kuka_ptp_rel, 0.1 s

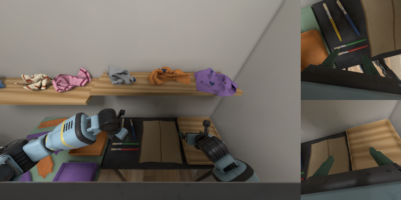R joints 7 27 -21 131 1 -77 34, 414 -234 146, 71 0 -71, -1 -100 -1, 110. L joints 57 40 -66 118 51 -94 38, 394 164 145, 18 -3 -98, -50 -87 -6, 72. Torso joints 507. Base. Head 0 42. Camera 110 0 679, 74 0 -67, 0 -100 0

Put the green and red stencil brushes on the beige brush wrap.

L: PTP_REL {A1 0.48, A2 -0.13, A3 -0.71, A4 -1.14, A5 1.01, A6 0.43, A7 -4.06}
